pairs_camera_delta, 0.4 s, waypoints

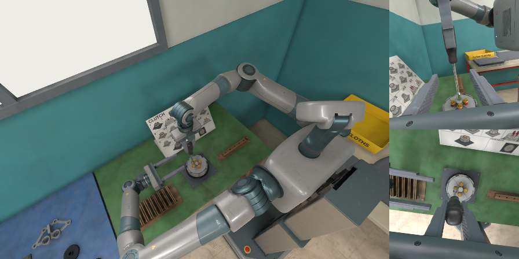R -25 92 892, 7 60 79, 82 -49 29, 29. L -83 168 928, 84 -45 30, 54 65 -54, 70. Base. Camera 1065, -8 -60 -80

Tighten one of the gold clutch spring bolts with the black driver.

R: position x=+4 y=+2 z=+4 rotation rx=-3.7 ry=-30.8 rz=-40.5 grip=-28 | L: position x=+0 y=+0 z=+0 rotation rx=-0.1 ry=+0.1 rz=+0.0 | base forward=+0 left=+0 turn_left=+0.0
